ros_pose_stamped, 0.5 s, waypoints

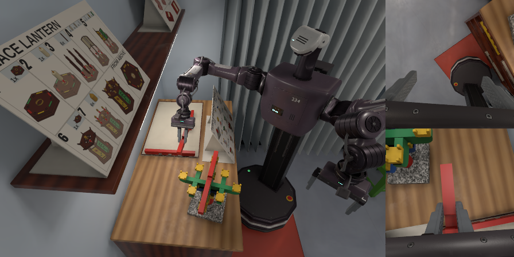R 529 -315 1038, 35 23 -91, 55 -84 0, 19. L 457 306 1178, 1 0 -100, 0 -100 0, 110. Base. Camera 978 246 1806, -49 -53 -69, -71 70 -3
right_pose: {position: {x: 0.5289, y: -0.3145, z: 1.0376}, orientation: {x: -0.936, y: -0.278, z: -0.207, w: 0.063}}
right_gripper: {position: 0.0193}
left_pose: {position: {x: 0.4573, y: 0.3055, z: 1.1777}, orientation: {x: -1.000, y: -0.001, z: -0.006, w: 0.002}}
left_gripper: {position: 0.1100}
base: {forward: 0.0000, left: 0.0000, turn_left: 0.000}

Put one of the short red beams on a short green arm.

right_pose: {position: {x: 0.6188, y: -0.1517, z: 1.0780}, orientation: {x: -0.945, y: -0.244, z: -0.210, w: 0.057}}
right_gripper: {position: 0.0005}
left_pose: {position: {x: 0.4576, y: 0.3056, z: 1.1776}, orientation: {x: -1.000, y: -0.001, z: -0.006, w: 0.002}}
base: {forward: 0.0000, left: -0.0001, turn_left: 0.000}
